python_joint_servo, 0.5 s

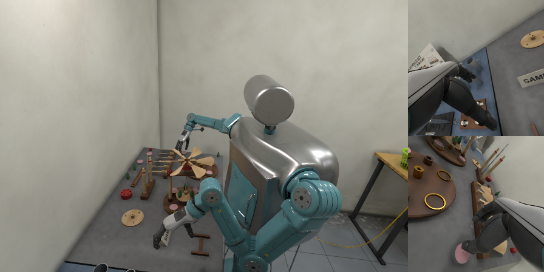R joints -35 55 55 63 103 -85 -92, 204 -660 57, 3 1 -100, 80 59 3, 52, tips 15 14 125, 21 80 126, 5 81 126. L joints 21 -9 -32 133 -21 -115 18, 404 74 156, 0 0 -100, -100 0 0, 96, tips 15 12 123, 21 -106 124, 4 -106 125. Torso joints 311. Base. Camera 504 548 784, -31 -84 -44, -95 31 7
right.servo_j([-0.608, 0.966, 0.960, 1.103, 1.799, -1.480, -1.612])
right.gripper.move(0.052)
right.move_thumb(0.015, 0.014, 0.125)
right.move_index(0.021, 0.080, 0.126)
right.move_middle(0.005, 0.081, 0.126)
left.servo_j([0.360, -0.151, -0.554, 2.316, -0.368, -2.003, 0.315])
left.gripper.move(0.096)
left.move_thumb(0.015, 0.012, 0.123)
left.move_index(0.021, -0.106, 0.124)
left.move_middle(0.004, -0.106, 0.125)
torso.move(0.311)
base.move(0.000, 0.000, 0.000)

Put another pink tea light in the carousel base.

right.servo_j([-0.513, 1.066, 0.873, 0.824, 1.804, -1.537, -1.774])
right.move_thumb(0.015, 0.013, 0.124)
right.move_index(0.021, 0.079, 0.126)
right.move_middle(0.005, 0.081, 0.125)
left.servo_j([0.360, -0.151, -0.555, 2.314, -0.368, -2.003, 0.315])
